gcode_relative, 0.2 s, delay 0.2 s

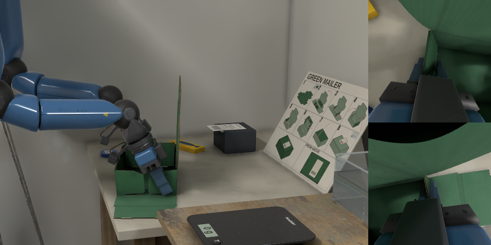R 507 -126 870, 46 -5 -89, -10 -99 0, 7. L 491 96 884, 57 -7 -82, -11 -99 0, 34. Base. Camera 398 -1513 1379, 11 97 -23, 99 -11 0

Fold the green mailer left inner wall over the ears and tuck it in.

T1 G91 G1 X0.0 Y0.0 Z0.0 A0.0 B0.0 C0.0 S0.0
T2 G91 G1 X0.3 Y0.4 Z0.1 A-0.1 B0.0 C-0.1 S23.3
